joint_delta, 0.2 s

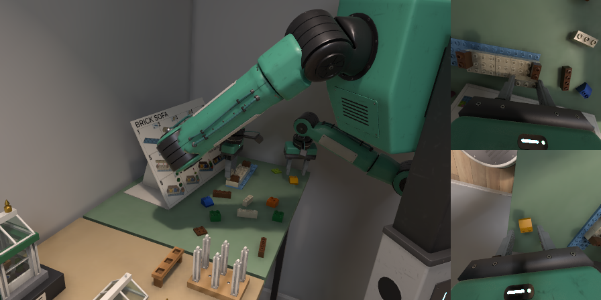R joints 7 0 -37 103 -6 -103 56, 457 -30 54, 19 -8 -98, 35 94 -1, 50. L joints 31 37 -54 99 45 -90 95, 518 214 52, 1 0 -100, -74 67 0, 47. Torso joints 791. Base. Camera -521 694 608, 85 -37 -38, -37 -93 7

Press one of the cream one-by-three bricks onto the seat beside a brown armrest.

L498499499498498503500490 B500500500
